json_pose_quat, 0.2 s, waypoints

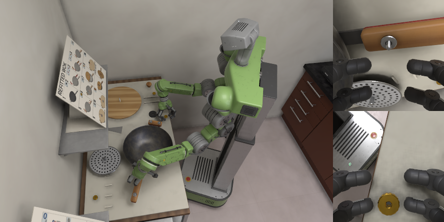R 385 -3 19, -25 30 -92, 76 65 0, 34, tips 18 -25 131, 18 25 131, -18 25 131, -18 -26 130. L 422 488 120, 39 -3 -92, 7 100 0, 37, tips 18 27 130, 18 -26 131, -18 -27 131, -18 27 131. Base. Camera 133 952 1327, 16 -61 -78, -96 -29 2
{"right": {"position": [0.385, -0.003, 0.019], "rotation": [0.180, -0.407, -0.891, -0.085], "gripper": 0.034, "thumb": [0.018, -0.025, 0.131], "index": [0.018, 0.025, 0.131], "middle": [-0.018, 0.025, 0.131], "ring": [-0.018, -0.026, 0.130]}, "left": {"position": [0.422, 0.488, 0.120], "rotation": [0.199, 0.032, 0.979, -0.007], "gripper": 0.037, "thumb": [0.018, 0.027, 0.130], "index": [0.018, -0.026, 0.131], "middle": [-0.018, -0.027, 0.131], "ring": [-0.018, 0.027, 0.131]}, "base": [0.000, 0.000, 0.000]}

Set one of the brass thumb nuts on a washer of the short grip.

{"right": {"position": [0.384, -0.002, 0.017], "rotation": [0.182, -0.407, -0.891, -0.084], "gripper": 0.020, "thumb": [0.018, -0.019, 0.131], "index": [0.018, 0.020, 0.131], "middle": [-0.018, 0.019, 0.131], "ring": [-0.018, -0.020, 0.130]}, "left": {"position": [0.423, 0.488, 0.119], "middle": [-0.018, -0.026, 0.131], "ring": [-0.018, 0.026, 0.131]}}
